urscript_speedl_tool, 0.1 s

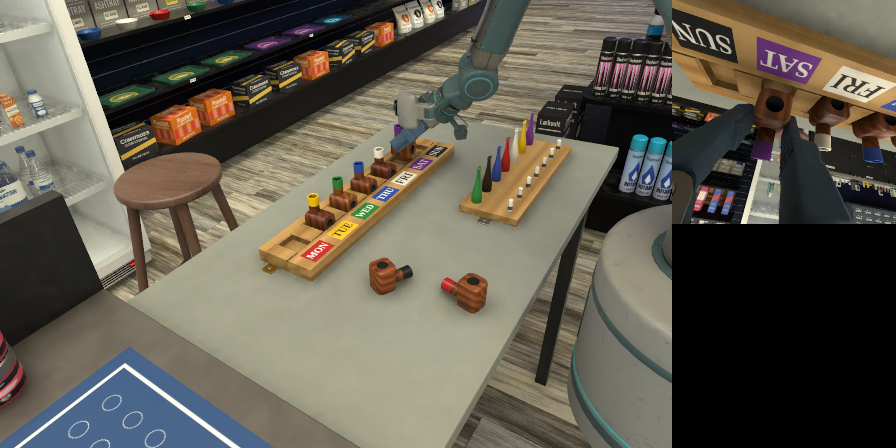R 106 482 1052, -58 71 40, -59 -2 -81, 37. Base. Camera 559, -4 55 84, 100 8 0

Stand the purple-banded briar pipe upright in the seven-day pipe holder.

speedl(in_tool([0.025, -0.002, 0.042, 0.00, 0.00, 0.00]), a=5)
rq_move(255)
set_base([0.000, 0.000, 0.00])
